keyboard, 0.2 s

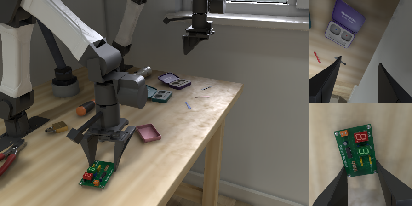R -130 428 578, -2 100 -10, -97 0 23, 59. L 131 309 1179, 1 100 -3, 36 2 93, 75. Camera 441, -1 42 91, 100 2 0

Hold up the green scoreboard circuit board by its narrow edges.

R> a1 x10 L> a1 f1 s1 q1 x39
